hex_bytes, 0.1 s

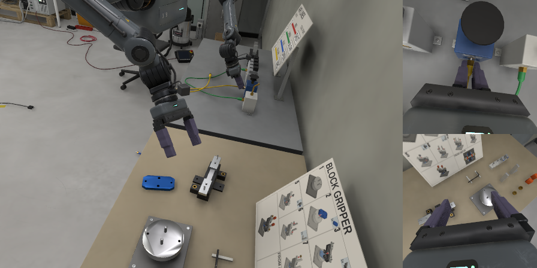R 15 476 544, 45 70 -55, -63 -18 -75, 94. L 307 676 1321, 52 85 -9, -17 0 -99, 15. Base. Camera 1556, 8 62 78, 99 -13 0

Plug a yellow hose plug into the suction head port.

8008008008008008000008277FE8148088107FBFEB7FC7FF802
